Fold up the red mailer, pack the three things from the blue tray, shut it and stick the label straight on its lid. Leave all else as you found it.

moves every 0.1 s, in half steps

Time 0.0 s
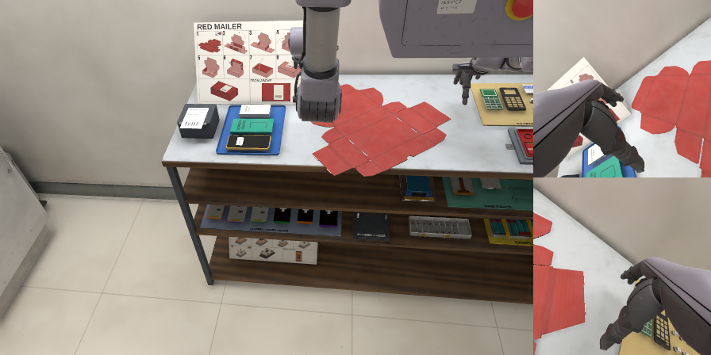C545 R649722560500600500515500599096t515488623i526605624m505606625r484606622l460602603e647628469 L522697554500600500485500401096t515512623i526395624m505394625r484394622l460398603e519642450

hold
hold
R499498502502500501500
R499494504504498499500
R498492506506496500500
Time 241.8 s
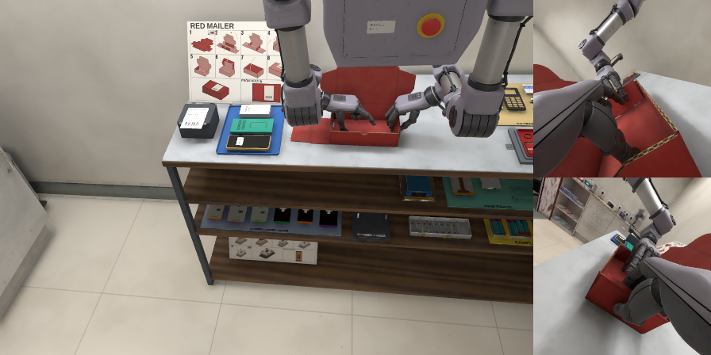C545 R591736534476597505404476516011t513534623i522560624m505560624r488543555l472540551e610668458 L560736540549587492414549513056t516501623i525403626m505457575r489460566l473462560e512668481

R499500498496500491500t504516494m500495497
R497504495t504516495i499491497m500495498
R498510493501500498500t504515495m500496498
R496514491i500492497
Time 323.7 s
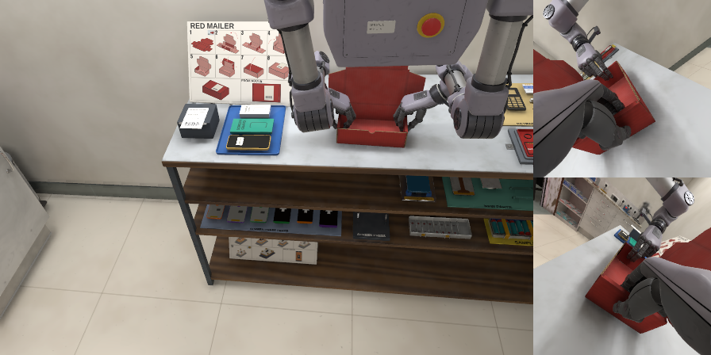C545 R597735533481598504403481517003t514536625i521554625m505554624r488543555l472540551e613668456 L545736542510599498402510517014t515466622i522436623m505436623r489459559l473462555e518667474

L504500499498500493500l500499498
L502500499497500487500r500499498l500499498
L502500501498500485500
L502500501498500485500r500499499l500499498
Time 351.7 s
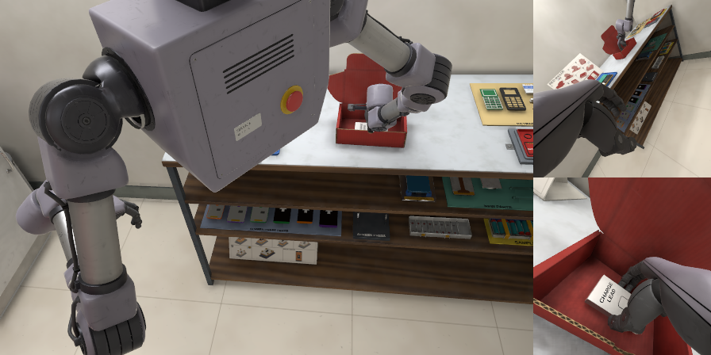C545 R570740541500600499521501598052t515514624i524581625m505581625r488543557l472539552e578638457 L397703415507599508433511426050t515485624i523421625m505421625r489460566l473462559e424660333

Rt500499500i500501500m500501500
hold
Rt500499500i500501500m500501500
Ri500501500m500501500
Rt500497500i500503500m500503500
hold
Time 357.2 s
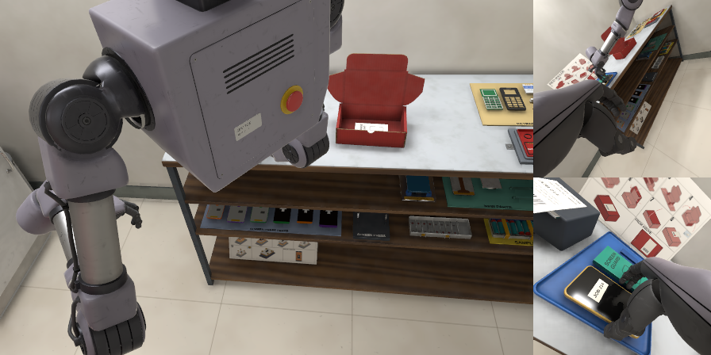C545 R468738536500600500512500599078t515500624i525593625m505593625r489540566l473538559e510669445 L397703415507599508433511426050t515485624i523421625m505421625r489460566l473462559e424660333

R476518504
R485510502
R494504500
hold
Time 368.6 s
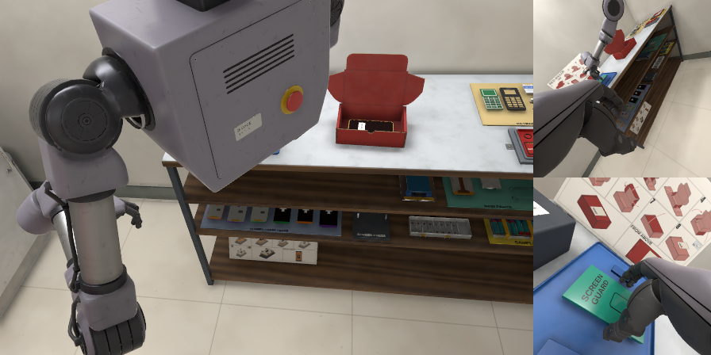C545 R470739560500600500512500599083t515498624i525596625m505596625r489540566l473538559e505665467 L397703415507599508433511426050t515485624i523421625m505421625r489460566l473462559e424660333

R483510502
hold
hold
Rt500503500i500498500m500499500
Rt500506500i500495500m500495500
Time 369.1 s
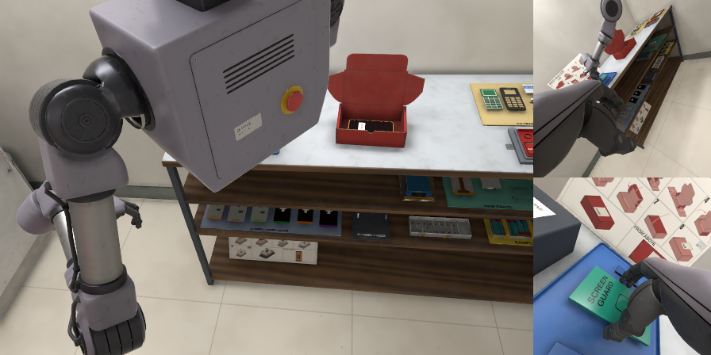C545 R468740560500600500512500599081t515499624i525595625m505596625r489540566l473538559e503664468 L397703415507599508433511426050t515485624i523421625m505421625r489460566l473462559e424660333

Rt500506500
Rt500506500i500495500m500495500
Rt500506500i500495500m500495500
Rt500502500i500499500m500500499
Rt500506501i500498501m500498500r500500499
Rt501509501i500497501m500497500r500500497l500500497
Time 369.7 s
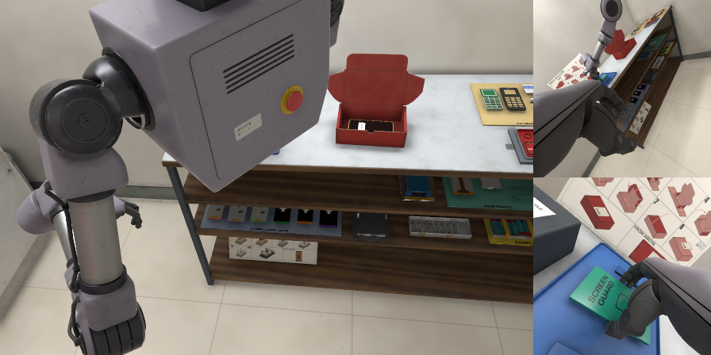C545 R468740560500600500512500599072t515504624i525591626m505591625r489540565l473538559e503664468 L397703415507599508433511426050t515485624i523421625m505421625r489460566l473462559e424660333

Ri500496500
Rr500500497
Ri500496500r500500497l500500498
Rt500507500l500500498
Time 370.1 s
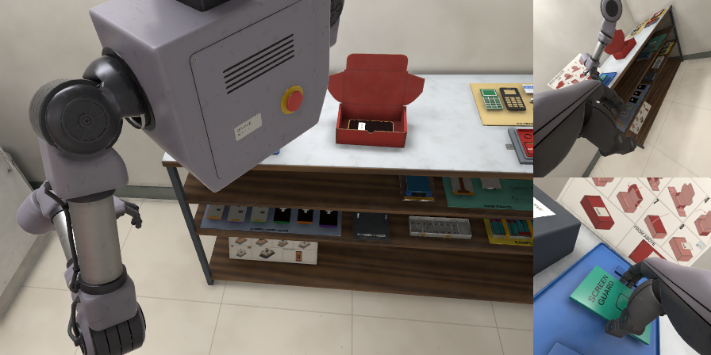C545 R468740560500600500512500599071t515505625i525591625m505591625r489540561l473538556e503664468 L397703415507599508433511426050t515485624i523421625m505421625r489460566l473462559e424660333

Rr500500497l500500498
R500496500
R502474499r500501498l500501498
R509448496
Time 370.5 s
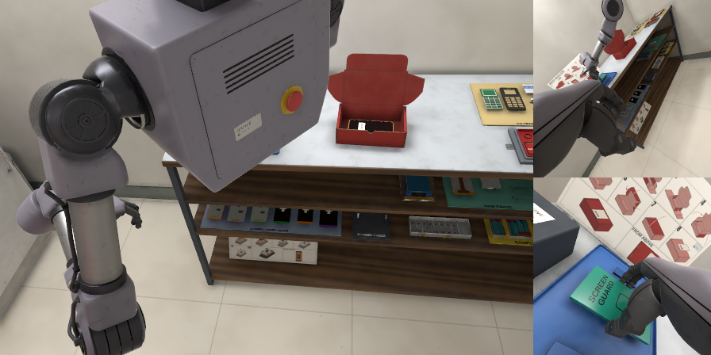C545 R469736560500600500512500599071t515505625i525591625m505591625r488541559l473538553e504665467 L397703415508599508433511426050t515485624i523421625m505421625r489460566l473462559e424660333

R530428487
R551424478r500501499l500501499
R570434471498502499500
R579448467498504499500
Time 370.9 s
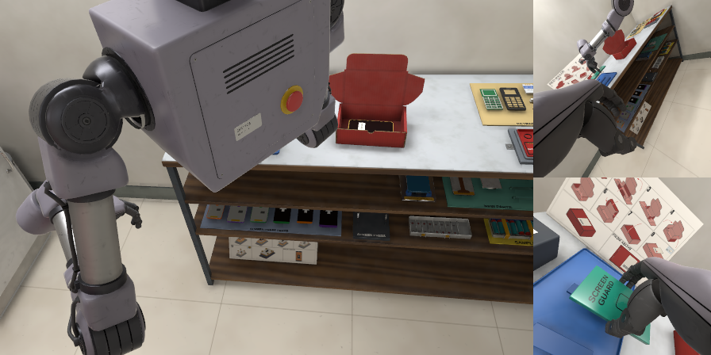C545 R480722555500600500513500599071t515505625i525591625m505591625r488542558l472539552e517667461 L397703415508599508433511426050t515485624i523421625m505421625r489460566l473462559e424660333

R590468466500506500500
R599482462500506500500
R602490465498508499500
R604492468498508499500
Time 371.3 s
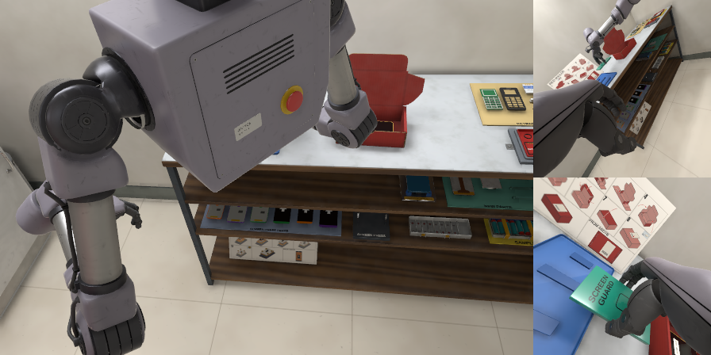C545 R501718547500600500518500598071t515505625i525591625m505591625r488542558l472539552e539664455 L397703415508599508433511426050t515485624i523421625m505421625r489460566l473462559e424660333

R604494474500506500500
R605498478
R605500485500502500500
R606500489
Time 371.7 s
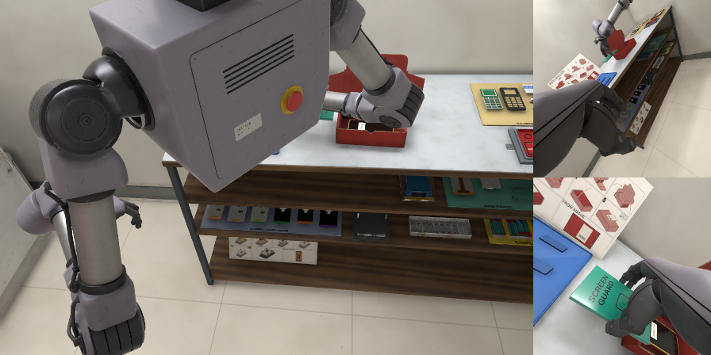C545 R523717543500600500521500598071t515505625i525591625m505591625r488542558l472539552e564652455 L397703415508599508433511426050t515485624i523421625m505421625r489460566l473462559e424660333

R608502491
R610504492
R608504491
R610506492
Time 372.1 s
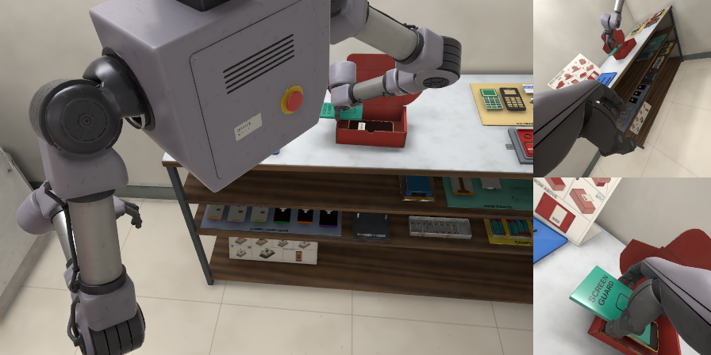C545 R546718541500600500521500598071t515505625i525591625m505591625r488542558l472539552e584631461 L397703415508599508433511426050t515485624i523421625m505421625r489460566l473462559e424660333

R605510495
R598516497
R593522500
R582526501
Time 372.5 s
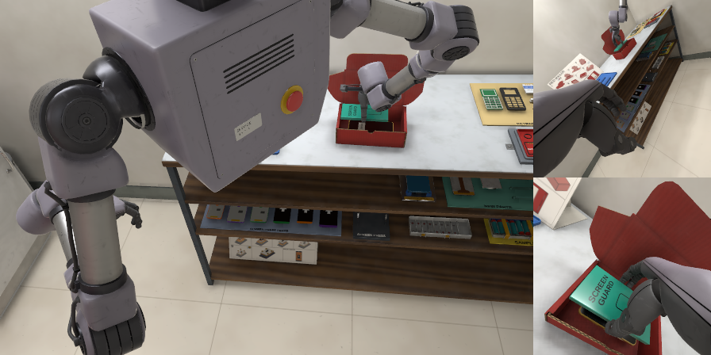C545 R566722541500600500521500598071t515505625i525591625m505591625r488542558l472539552e590617466 L397703415508599508433511426050t515485624i523421625m505421625r489460566l473462559e424660333

R551518501
hold
hold
hold
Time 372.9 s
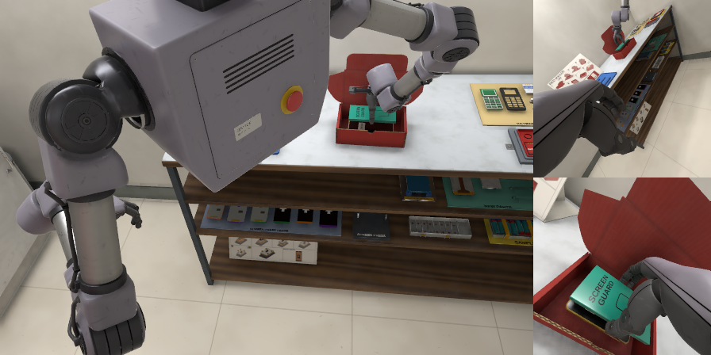C545 R570723541500600500521500598071t515505625i525591625m505591625r488542558l472539552e590617465 L397703415507599508433511426050t515485624i523421625m505421625r489460566l473462559e424660333

hold
hold
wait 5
R502522507t502507500
R503542511
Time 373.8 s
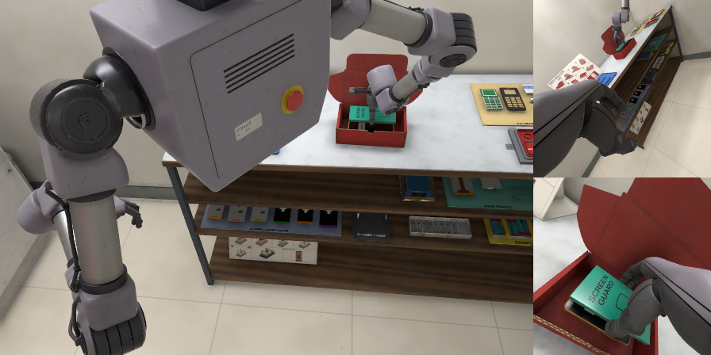C545 R571725542500600500521500598071t515505625i525591625m505591625r488542557l472539552e589620464 L398703415508599508433511426050t515485624i523421625m505421625r489460566l473462559e424660333

R500550508
R500540506
R501532504
R499522502t500505500i500497500m500498500
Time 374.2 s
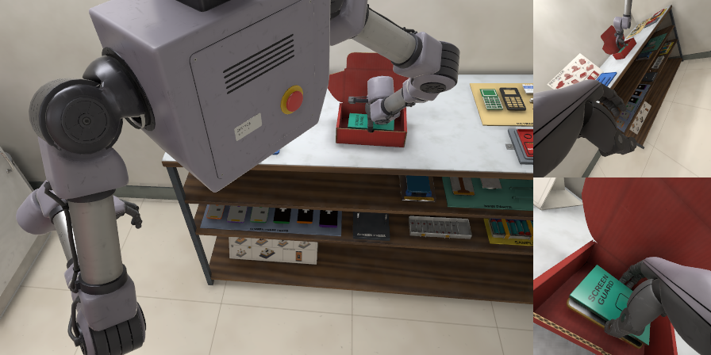C545 R571734543500600500521500598071t516505624i525591625m505591625r488542557l472539552e582633459 L397703415507599508433511426050t515485624i523421625m505421625r489460566l473462559e424660333

R499512502t500502500i500499500m500499500
Rt500499500i500501500m500501500
hold
Rt500499500i500501500m500502500
Ri500501500
Rt500497500i500503500m500504500
Rm500504500
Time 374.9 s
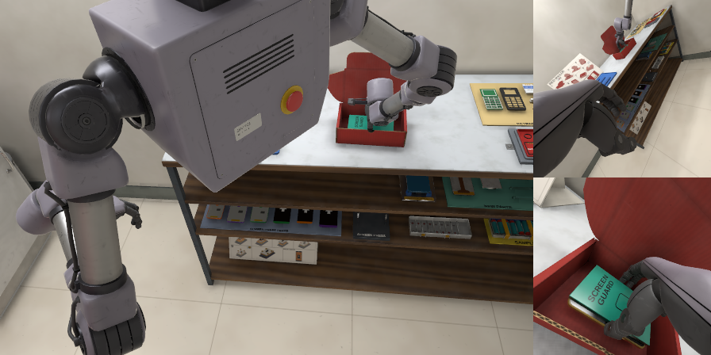C545 R571735543500600500521500598077t516502624i525594625m505593626r488542557l472539552e581635459 L397703415507599508433511426050t515485624i523421625m505421625r489460566l473462559e424660333

Ri500501500m500504499
Rm500503499
hold
Rm500502500
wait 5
Rm500500501
Rm500499500
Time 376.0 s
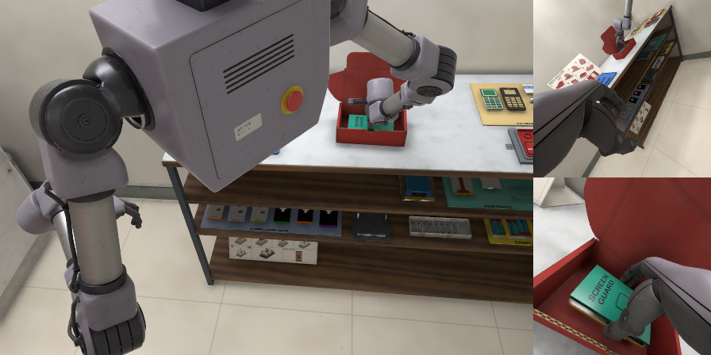C545 R571735543500600500521500598080t516500624i525594625m505596626r488542557l472539552e581635459 L397703415507599508433511426050t515485624i523421625m505421625r489460566l473462559e424660333

R500486500m500499500
R501458496
R495436497t500499500m500499500r500499502l500499502
R478432496r500499505l500499504
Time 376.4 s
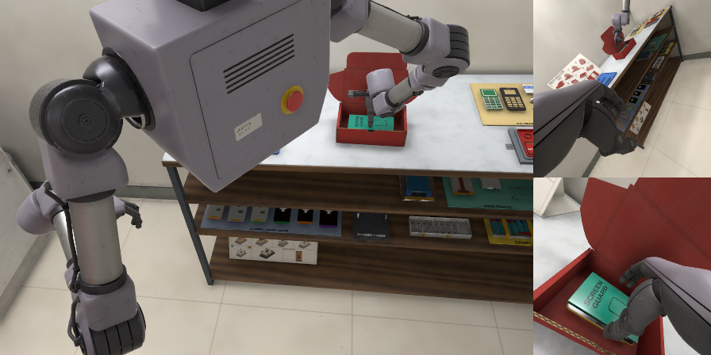C545 R570726543500600500521500598080t516500624i525594625m505595626r488541559l473539553e587625462 L398703415508599508433511426050t515485624i523421625m505421625r489460566l473462559e424660333

R447446496r500499506l500499505
R419462495r500499505l500499505
R399478498r500499504
R389486504
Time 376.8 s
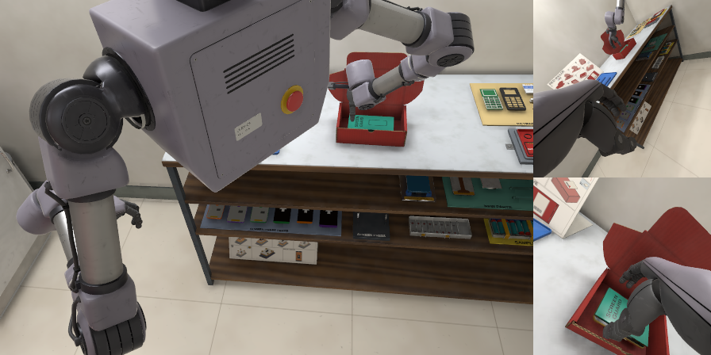C545 R552718542500600500521500598080t516499624i525594625m505595626r489540565l473538559e588621465 L397703415507599508433511426050t515485624i523421625m505421625r489460566l473462559e424660333

R387494505t499500500l500500501
R386496507
R389496506
R394494503
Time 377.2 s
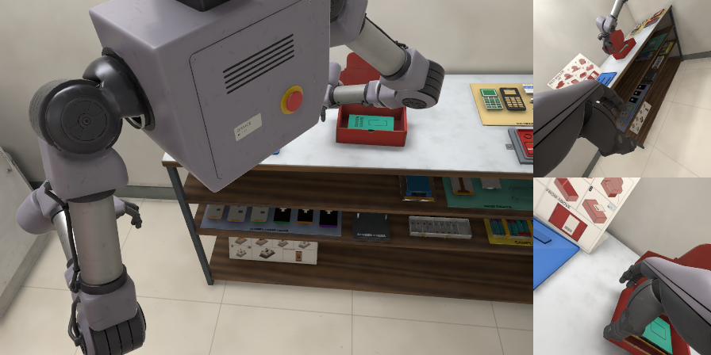C545 R529717543500600500521500598080t515499624i525594625m505595626r489540566l473538559e575642458 L397703415507599508433511426050t515485624i523421625m505421625r489460566l473462559e425660333

R400494494500498500500t500503500i500497500m500497500
R410494480500496500500t500507500i499493500m500494500
R429492473500488500500t500510500i499490500m500491500
R449494472502474501500t500511500i499490500m500490500
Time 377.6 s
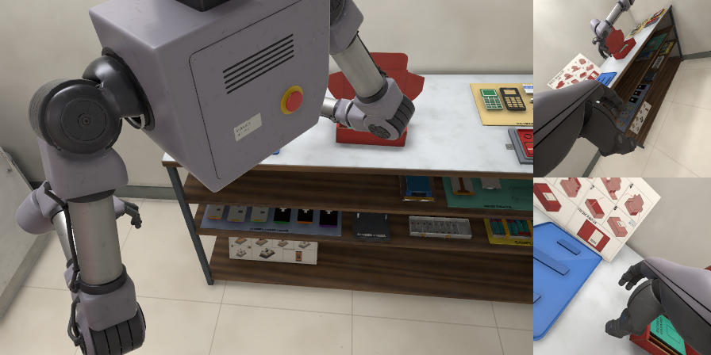C545 R511716539500600500515500599064t515507624i524586625m505587626r489540566l473538559e559656451 L397703415507599508433511426050t515485624i523421625m505421625r489460566l473462559e425660333

R465494476501464502500t500505500i500495500m500495500
R474494474501462502500t500504500i500495500m500495500
R474492472501462502500t500501500i500499500m500498500
R476494467501460502500t501515498i499492499m500492498r500500498l500500499
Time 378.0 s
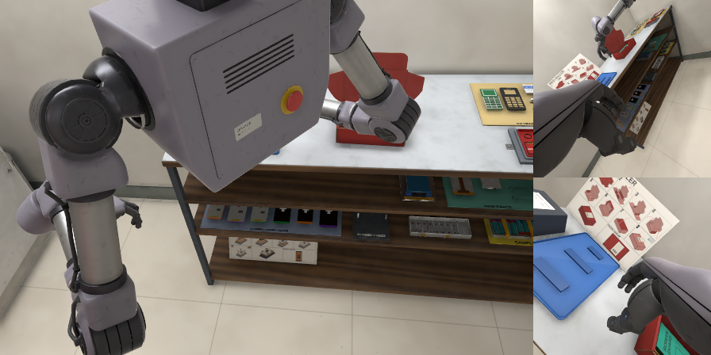C545 R505714534499600501487498599053t515512624i524580625m505581626r489540566l473538559e561655447 L397703415507599508433511426050t515485624i523421625m505421625r489460566l473462559e424660333

R476494465501460502500t500501500i500499500m500498500r500500501l500500501
R477492463501460504500t500507500i500496500m500495500r500501500l500500499
R477492461499460504500t500495501i500503501m500502501r500500501l500500501
R480492459499462502500i500502500
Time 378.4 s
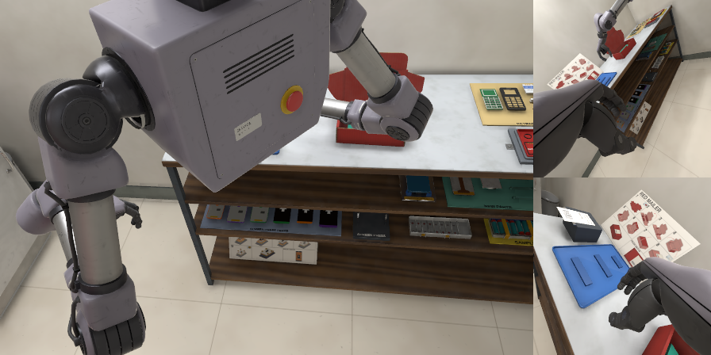C545 R500713526497600501458497591046t515517624i523578626m505578625r489540566l473538559e566652443 L397703415508599508433511426050t515485624i523421625m505421625r489460566l473462559e424660333

R480490459501462502500
R480490458501462502500
R482492460501462502500
R480492459501462502500
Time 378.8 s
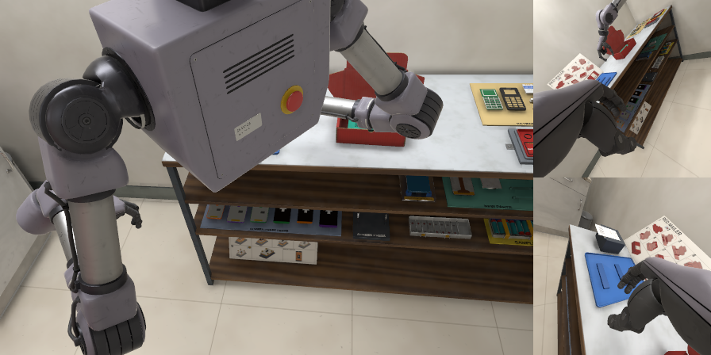C545 R496711517495600502435495576050t515515625i523579625m505579626r489540566l473538560e570648441 L397703415508599508433511426050t515485624i523421625m505421625r489460566l473462559e424660333

R480492459499462502500
R480492459499460502500
R482492460499460502500
R480490458501460502500
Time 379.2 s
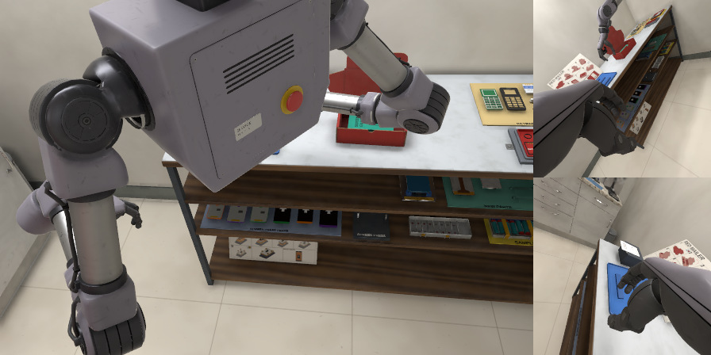C545 R492709508494600501416494554050t515515625i523579625m505579626r489540566l473538560e573645441 L397703415508599508433511426050t515485624i523421625m505421625r489460566l473462559e424660333

R480492459501462502500
R480492459499462502500
R480492459499460502500
R480492459499460502500
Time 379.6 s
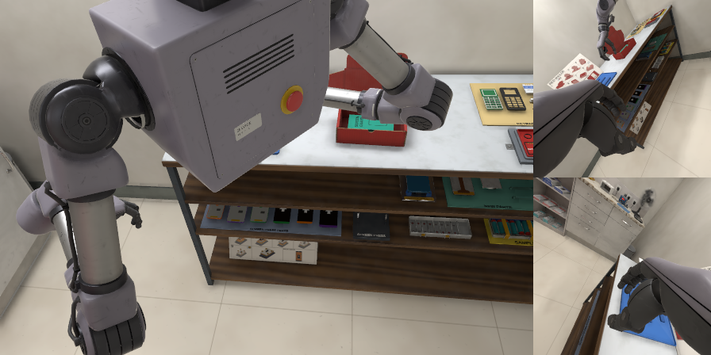C545 R488707499492600500404493528050t515515625i523579625m505579626r489540566l473538560e575644442 L397703415508599508433511426050t515485624i523421625m505421625r489460566l473462559e424660333

R480492459499462502500
R480492459499462502500
R480490459501460502500
R480490459501462502500
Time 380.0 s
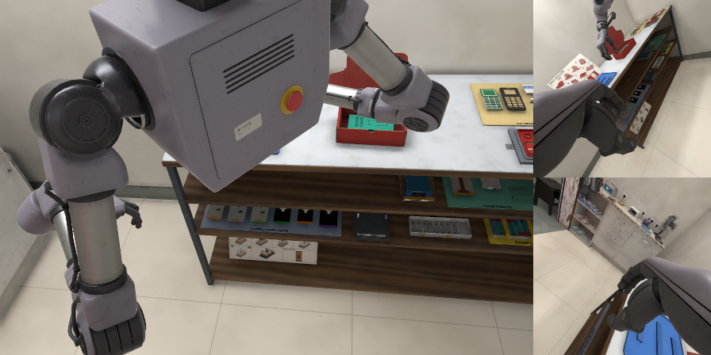C545 R483705490491600499400491500050t515515625i523579625m505579626r489540566l473538560e573645443 L397703415507599508433511426050t515485624i523421625m505421625r489460566l473462559e424660333

R480492459499462502500
R478492459499460502500
R478492459499460502500
R478492459499460502500
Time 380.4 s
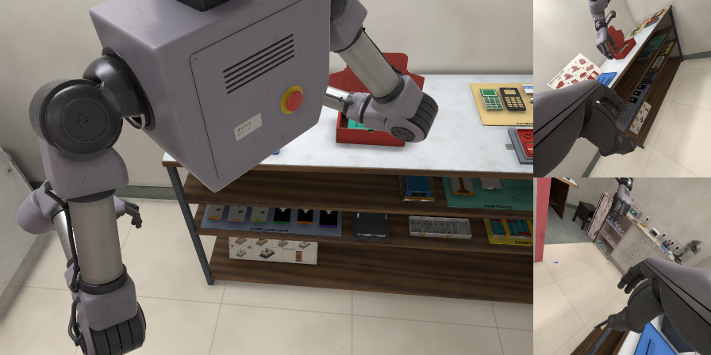C545 R479704481490599497405490472050t515515625i523579625m505579626r489540566l473538560e568650440 L397703415507599508433511426050t515485624i523421625m505421625r489460566l473462559e424660333

R483492469501468502500
R492496483500484500500
R499500496
hold
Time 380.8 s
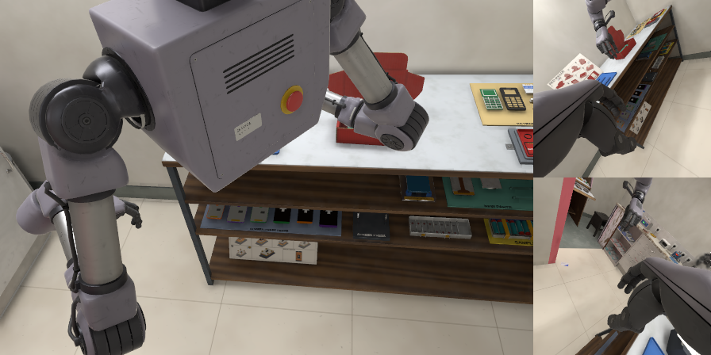C545 R477703478490599496408490462050t515515625i523579625m505579626r489540566l473538560e562654438 L397703415507599508433511426050t515485624i523421625m505421625r489460566l473462559e424660333

R500500500500500500500
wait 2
B501498498
B502492492
B504484483
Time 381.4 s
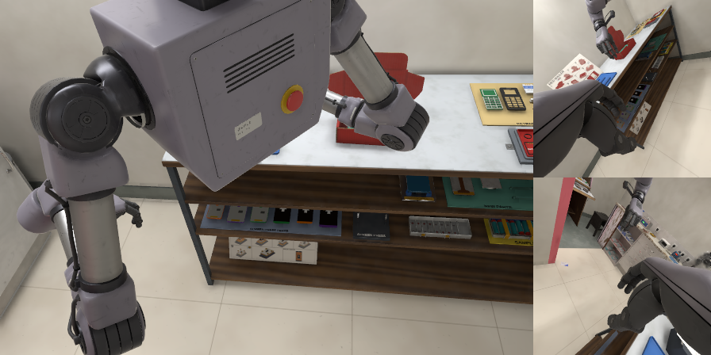C545 R478703479490599496408489462050t515515625i523579625m505579626r489540566l473538560e563654438 L398703417507599508433511427050t515485624i523421625m505421625r489460566l473462559e424660334

B507474472
B509464462
B511456454
B512450447
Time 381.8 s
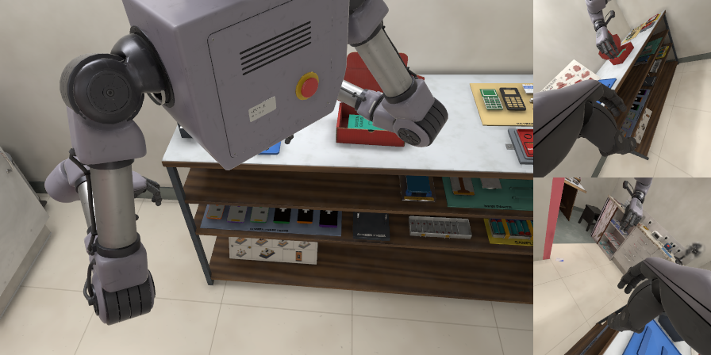C545 R495703491490599497405489472050t515515625i523579625m505579626r489540566l473538560e576654441 L409703437508599507425511434050t515485624i523421625m505421625r489460566l473462559e426660352

B513444441
B514438434
B515434430
B515432428
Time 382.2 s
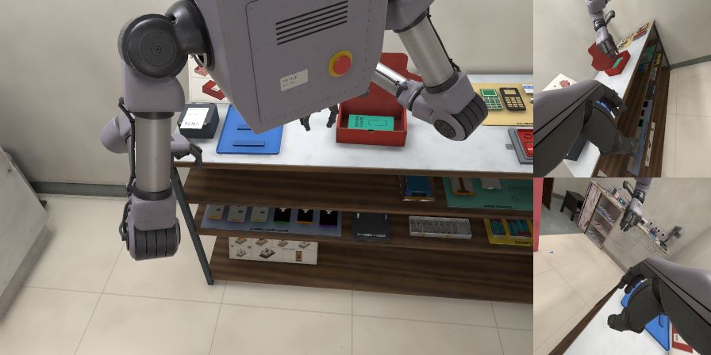C545 R528703507489599499401489490050t515515625i523579625m505579626r489540566l473538560e598654443 L433703470509599505415511449050t515485624i523421625m505421625r489460566l473462559e434660383

B515430426
B515431427
B515432428
B515434430
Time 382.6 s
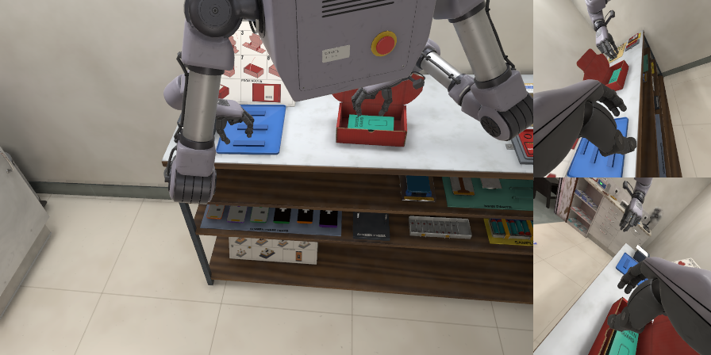C545 R569703517489599501401489512050t515515625i523579625m505579626r489540566l473538560e623654440 L468703502510599503406511469050t515485624i523421625m505421625r489460566l473462559e451660417

B514440436
B513444441
B511452449
B510458455
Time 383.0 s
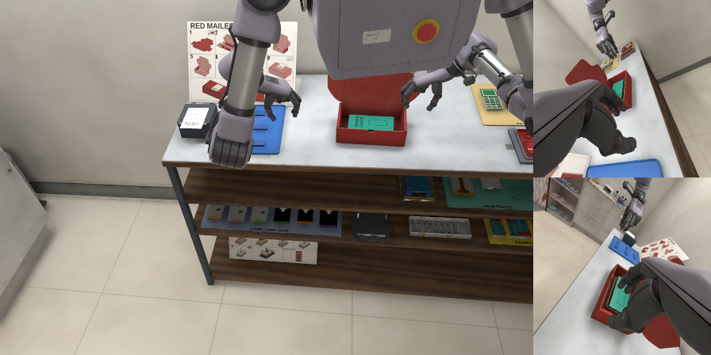C545 R603703519490599503405489529050t515515625i523579625m505579626r489540566l473538560e643654434 L502703522511599501402511486050t515485624i523421625m505421625r489460566l473462559e470661441

B509467464
B507475473
B504484483
hold
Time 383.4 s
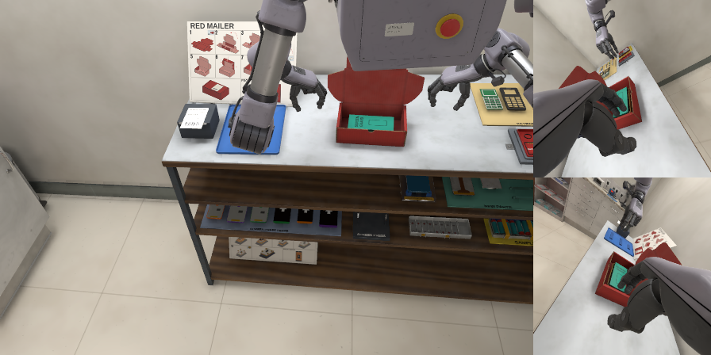C545 R620703518490599504408489537050t515515625i523579625m505579626r489540566l473538560e652654429 L519703529511599500401511494050t515485624i523421625m505421625r489460566l473462559e480661451

hold
hold
hold
hold
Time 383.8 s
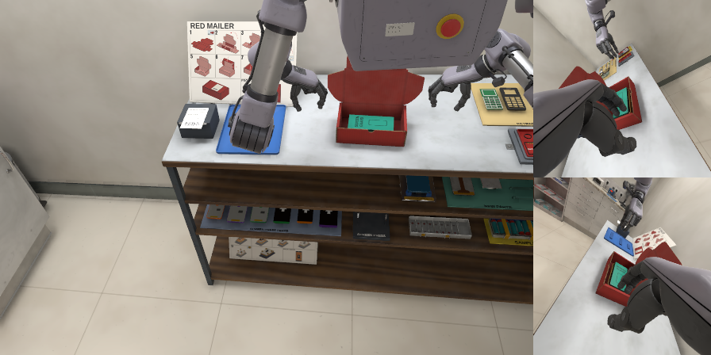C545 R619703518490599504408489537050t515515625i523579625m505579626r489540566l473538560e652654429 L518703529511599500401511494050t515485624i523421625m505421625r489460566l473462559e480660451

hold
hold
hold
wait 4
R501492511512488503500 L500494515508512494500
